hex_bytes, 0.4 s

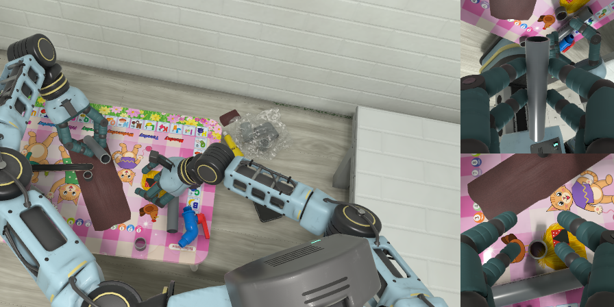R -69 1161 564, -63 76 13, 20 0 98, 37, tips 19 -27 131, 19 27 131, -19 27 131, -19 -27 131. L -186 1026 585, 48 78 -41, 78 -15 61, 14, tips 19 15 130, 19 -15 131, -19 -15 131, -19 15 131. Camera 1488, 9 87 49, 99 -10 0

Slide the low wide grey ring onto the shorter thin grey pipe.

7137FF912800800800A99800800800800800800800800800800800800800800800800800800FED800800800800800800800800800800800800
